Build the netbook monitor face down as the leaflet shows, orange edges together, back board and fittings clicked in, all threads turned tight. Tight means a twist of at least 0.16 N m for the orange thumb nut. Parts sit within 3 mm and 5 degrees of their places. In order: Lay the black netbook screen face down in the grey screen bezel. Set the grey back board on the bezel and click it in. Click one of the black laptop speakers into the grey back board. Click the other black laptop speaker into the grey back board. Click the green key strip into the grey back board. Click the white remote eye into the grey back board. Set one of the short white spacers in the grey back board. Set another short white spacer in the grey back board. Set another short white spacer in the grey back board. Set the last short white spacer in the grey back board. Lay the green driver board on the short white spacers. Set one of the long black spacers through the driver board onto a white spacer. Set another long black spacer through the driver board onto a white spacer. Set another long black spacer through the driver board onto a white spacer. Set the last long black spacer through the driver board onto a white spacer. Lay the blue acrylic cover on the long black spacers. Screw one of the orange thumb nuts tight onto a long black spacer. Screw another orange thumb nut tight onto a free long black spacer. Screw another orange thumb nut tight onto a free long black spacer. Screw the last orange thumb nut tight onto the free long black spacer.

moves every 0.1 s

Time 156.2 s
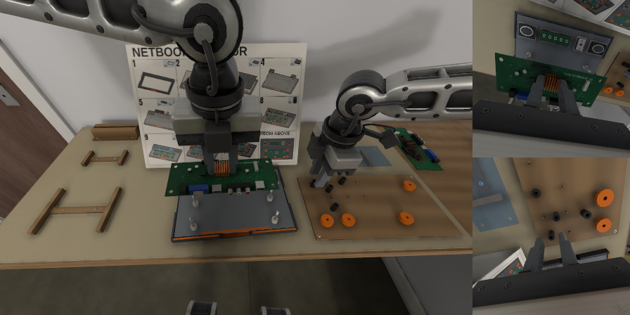C547 R548593316500600500504500400026e607516279 L495567300499600500600501508025e425497298 E504547

L512525495e515508508
L504529498e508513508
L501529500e505512507
L500522500
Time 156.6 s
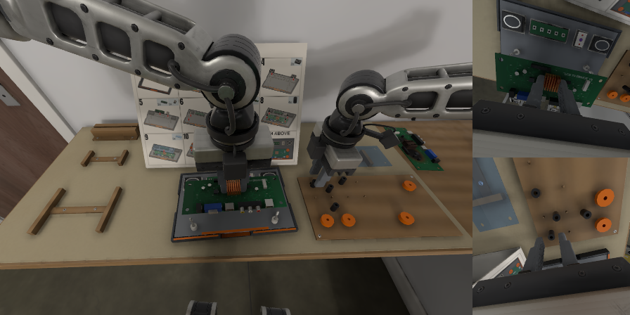C547 R548593316500600500504500400026e607516279 L499579299500600500600500508025e430501302 E504547

L500514500
L500506500
hold
hold
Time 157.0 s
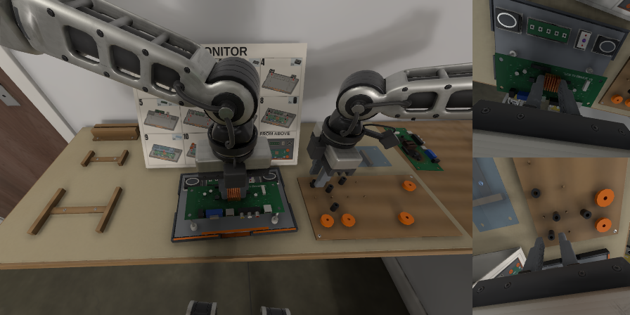C547 R548593316500600500504500400026e607516279 L499583299500600500600500508025e431503303 E504547

L500502500
L500505500
L500507499
L500508499
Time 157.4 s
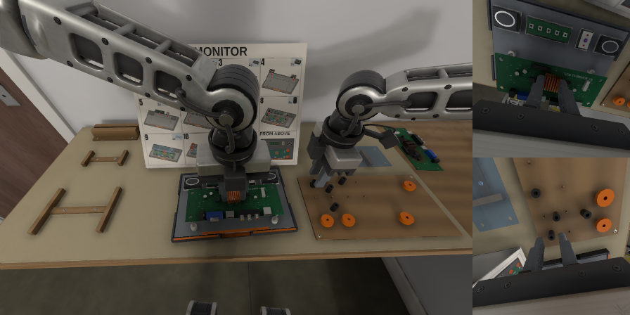C547 R548593316500600500504500400026e607516279 L499585299500600500600500508025e431504303 E504547

L499511500
L499514500
L500517500
L501517500
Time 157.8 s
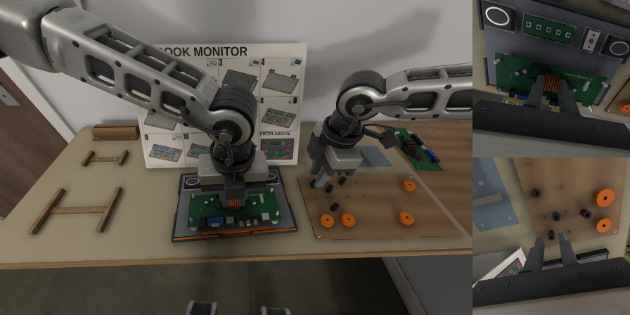C547 R548593316500600500504500400026e607516279 L499591299500600500600500508025e433507304 E504547

L500512500
L500507500
hold
hold
hold
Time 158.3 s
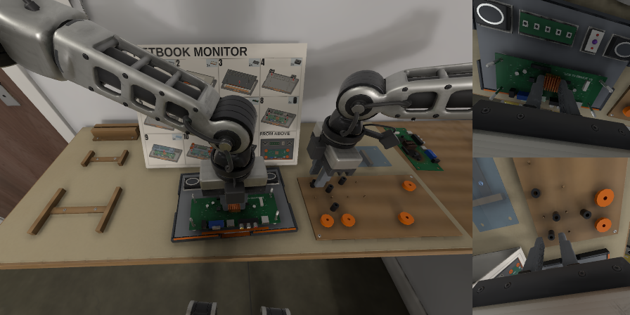C547 R548593316500600500504500400026e607516279 L499594299500600500600500508025e433509305 E504547

L499500500500500500510
hold
L500501500
hold
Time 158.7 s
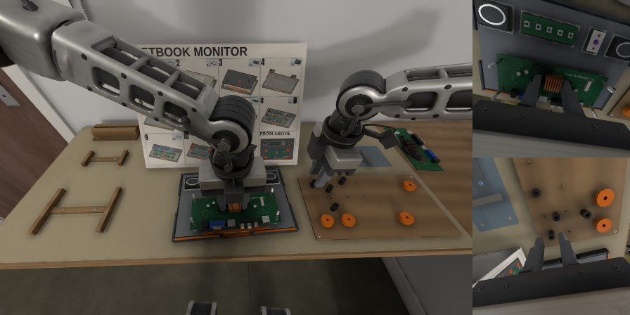C547 R548593316500600500504500400026e607516279 L498594299500600500600500508035e433509305 E504547

hold
hold
R500503500 L500496500500500500497
R500507500 L500490500
R500510500 L498481500500500500497
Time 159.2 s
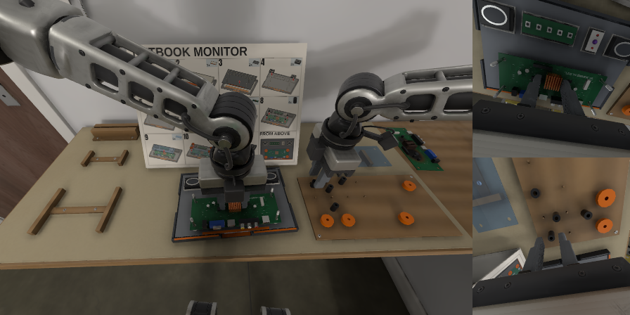C547 R548594316500600500504500400026e607517279 L498592299500600500600500508035e433508305 E504547

R500511500 L495474501
R500509500 L485475502
R500507500500501500491 L474480503500500500506
L462487505
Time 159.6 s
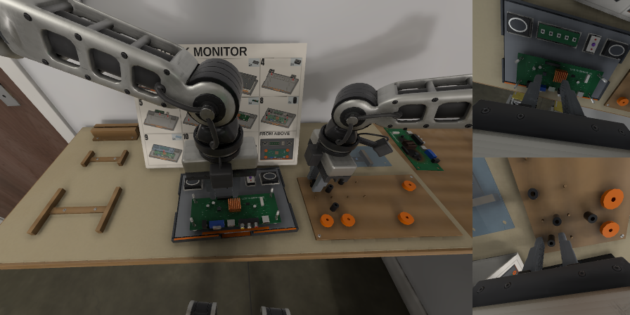C547 R548598316500600500503500400017e606519280 L492582299500600500600500508038e424504301 E504547

R500501500500500500492 L454493506500500500507e454497479
Re499496500 L450497506
R500500498499500500496 L449497506499500500507
L449497506
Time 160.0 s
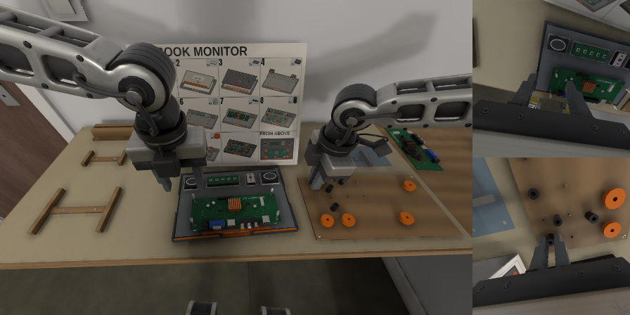C547 R549598316500600500503500400012e606518280 L471580302501600500600499508052e403504290 E504547

R500500500500500500500 L449497506500500501508
L449497507
L449497507500500501506
L449496507
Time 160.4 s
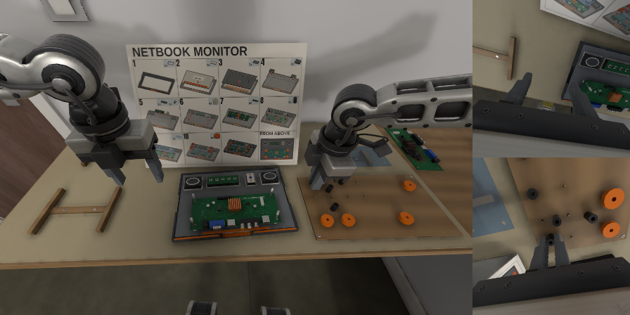C547 R549598316500600500503500400012e606518280 L449578305501600500600499508066e385512274 E504547

L449496506500500501504
L452497506
L458498506
L470498505
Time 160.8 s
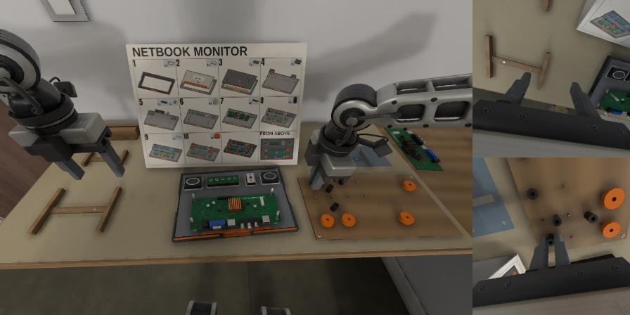C547 R549598316500600500503500400012e606518280 L429577307501600500600499508070e375520259 E504547

L481498503
L491499502
hold
L500500500
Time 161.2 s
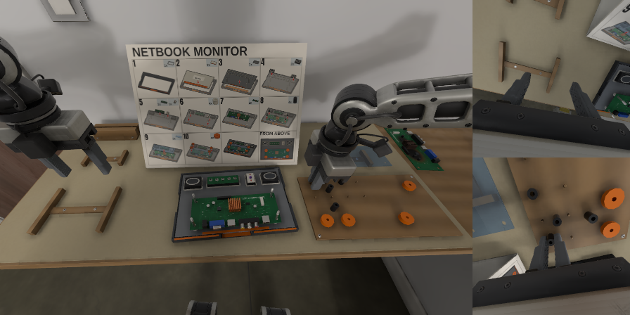C547 R549598316500600500503500400012e606518280 L424576308500600500600500508070e374522256 E504547

hold
R500499500
R500495500
R500490500
R499481500
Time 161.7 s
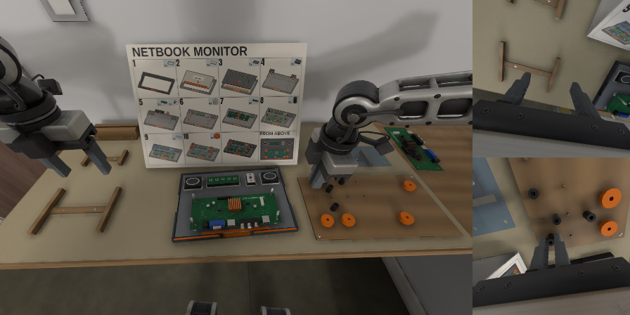C547 R548596316500600500503500400012e606517280 L424576308500600500600500508070e374522256 E504547

R498473499
R491472496
R481476493
R469484488500499499500
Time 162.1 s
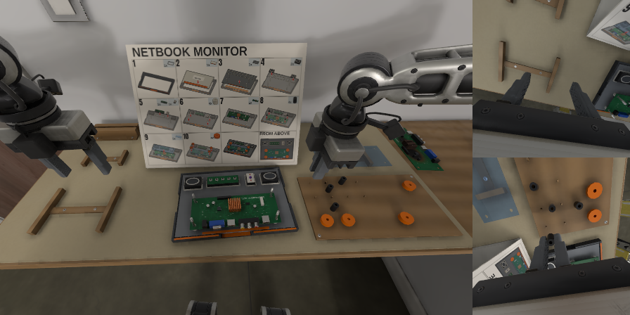C547 R544585314500600500503500400012e605512280 L424576308500600500600500508070e374522256 E504547

R460491484
R455495482500499500500e469489520
R453496482e465490520
R452496482500499501500e462492519
